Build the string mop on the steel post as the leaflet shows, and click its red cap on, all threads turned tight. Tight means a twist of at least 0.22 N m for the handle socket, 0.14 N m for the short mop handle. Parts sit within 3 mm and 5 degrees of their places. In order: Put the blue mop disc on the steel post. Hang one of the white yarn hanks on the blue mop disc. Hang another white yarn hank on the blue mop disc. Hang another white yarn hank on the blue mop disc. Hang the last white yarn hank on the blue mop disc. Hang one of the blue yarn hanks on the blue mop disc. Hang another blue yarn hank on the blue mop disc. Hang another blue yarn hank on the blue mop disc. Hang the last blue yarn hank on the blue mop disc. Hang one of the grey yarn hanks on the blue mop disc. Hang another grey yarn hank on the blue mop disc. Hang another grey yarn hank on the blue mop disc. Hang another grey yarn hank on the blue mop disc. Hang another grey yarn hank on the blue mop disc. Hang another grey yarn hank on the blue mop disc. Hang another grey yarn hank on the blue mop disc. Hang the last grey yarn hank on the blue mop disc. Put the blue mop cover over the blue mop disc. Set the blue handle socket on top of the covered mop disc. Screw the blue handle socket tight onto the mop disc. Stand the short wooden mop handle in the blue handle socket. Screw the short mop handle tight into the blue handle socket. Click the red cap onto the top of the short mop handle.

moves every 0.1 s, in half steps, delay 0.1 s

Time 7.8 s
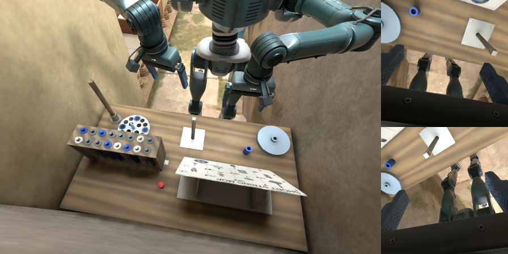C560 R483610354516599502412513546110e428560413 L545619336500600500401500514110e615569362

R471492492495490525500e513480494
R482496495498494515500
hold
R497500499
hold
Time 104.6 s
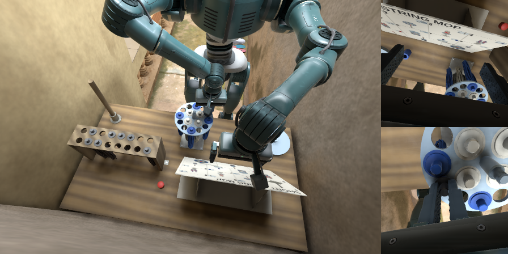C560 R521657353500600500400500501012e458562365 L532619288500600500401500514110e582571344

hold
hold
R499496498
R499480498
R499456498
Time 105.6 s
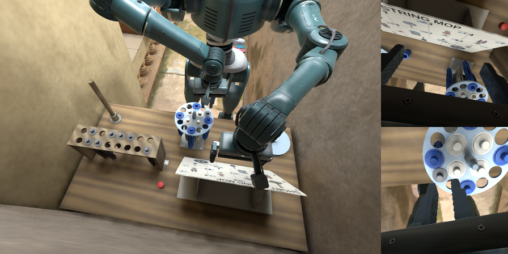C560 R517640350501600500400501501020e452554370 L532619288500600500401500514110e582571344

R412502437500504500509
R407512436500508500500
R407516436500512500500
R410520437501516502500
R410524437501520502500e476520511
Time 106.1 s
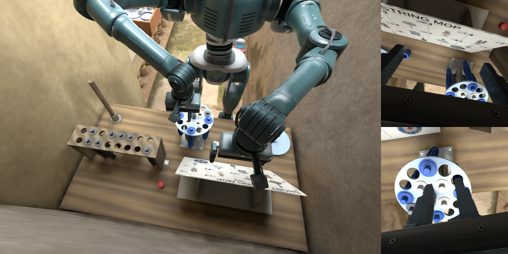C560 R493642335501600500400501508029e439558376 L532619288500600500401500514110e582571344

R410526437500520500500
R410524437498522501500
R410524437498522501500
R412526437498522501500
R426536448500518500500
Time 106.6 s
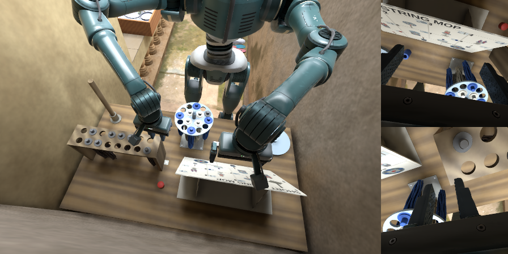C560 R469648318500600500404500526029e433565378 L532619288500600500401500514110e582571344

R447544462500512500500
R473546480498506501500
R493540493
R502524499
hold
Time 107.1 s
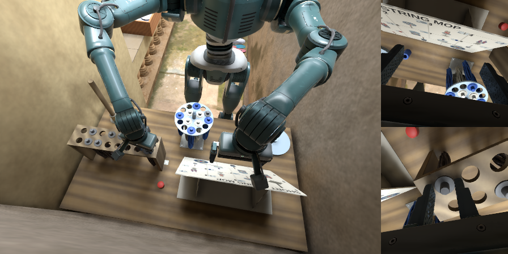C560 R460659312500600500406500534029e434574376 L532619288500600500401500514110e581571344

R500500500
hold
R500500500
R500502500
R500506500500500500471
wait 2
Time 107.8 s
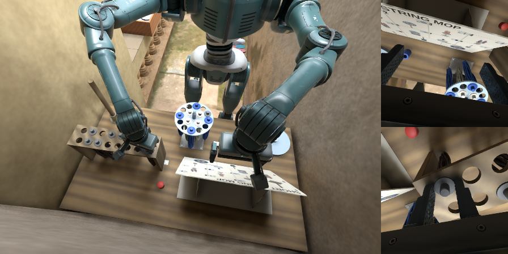C560 R460660312500600500406500534029e434575376 L532619288500600500401500514110e581571344

hold
hold
hold
R500500500
R500482500e501482502
R500458500
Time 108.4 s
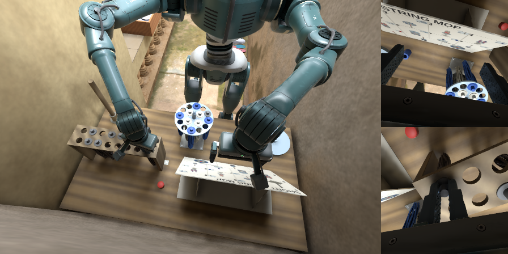C560 R460659312500600500406500534012e434575376 L532619288500600500401500514110e581571344

R500426500
R498406501
R499392498
R499388498
R500388500
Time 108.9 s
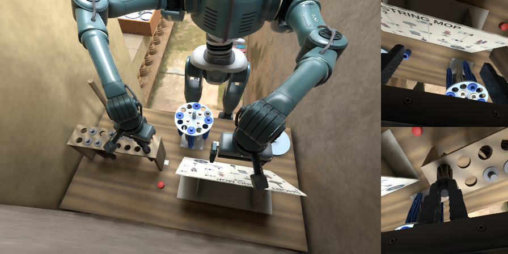C560 R459640312500600500406500534012e433565379 L532619288500600500401500514110e582571344

R500388500e507450515
R503388501e512450511
R509394506500498500500e510454512
R529416527500490500500
R547442548500484500500
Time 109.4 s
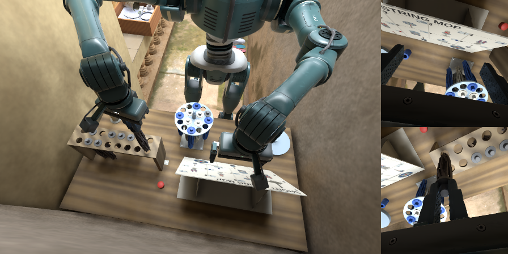C560 R460611312500600500406500534012e434552383 L532619288500600500401500514110e582571344

R566470567502480499500
R576488575502478499500
R580496577502476499500e499478517
R582498576502476499500
R575506573500476500500
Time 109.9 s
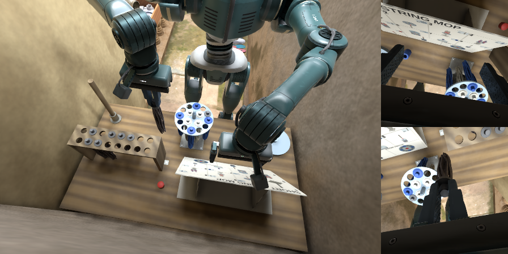C560 R477603329500600500401500516012e432546389 L532619288500600500401500514110e582571344

R566514562500480500500
R544526543502488499500
R524534523502494499500
R507526507
hold
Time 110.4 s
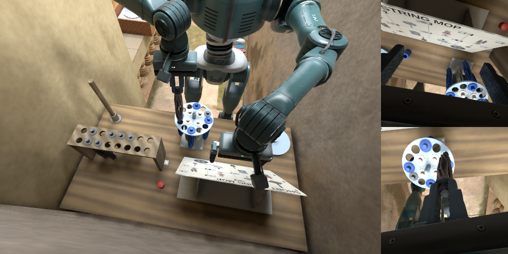C560 R492607342500600500400500502012e433544389 L532619288500600500401500514110e581571344

R500500500
hold
R500502500
R498520501
R497542502e498510494
R497566502e500518488
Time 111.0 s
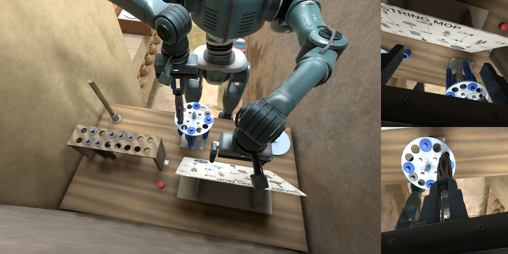C560 R492609342500600500400500501012e433545388 L532619288500600500401500514110e582571344

R500584500e500528481
R501600502e501538476
R501608502e503544472
R501610502e508546471
R501604502e510544472
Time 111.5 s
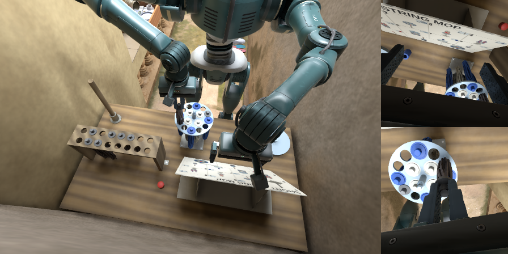C560 R491630342500600500400500501012e433553383 L532619288500600500401500514110e582571344

R500582500
R500554500
R500528500
hold
hold
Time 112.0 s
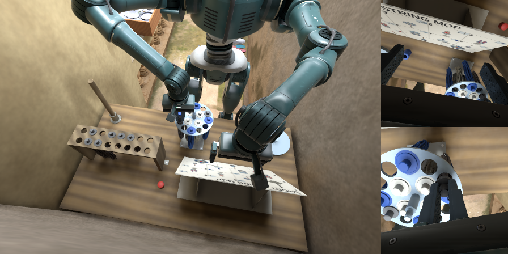C560 R492652343500600500400500501012e435562378 L532619288500600500401500514110e582571344

hold
R499508503
R499518503
R498524501
R500522500
R500514500
